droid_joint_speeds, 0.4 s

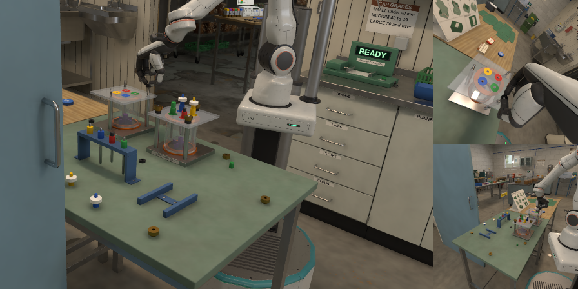R joints 57 2 129 -65 50 86, 222 -451 178, 0 1 -100, -50 -87 -1, 4, tips 25 48 155, 25 83 157, 9 62 97, -14 58 86, -30 57 78. Torso joints 540. Base. Camera 1745 91 611, -92 -16 -37, -21 97 11

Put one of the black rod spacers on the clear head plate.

[-0.02, 0.02, 0.02, -0.06, -0.02, 0.09, 1.00, 0.000, 0.000, 0.000, 0.000, 0.000, 0.000, 0.000, 0.000, 0.000, 0.000, 0.000, 0.000, 0.000, 0.000, 0.000, 0.000, 0.000, 0.000, 0.000]
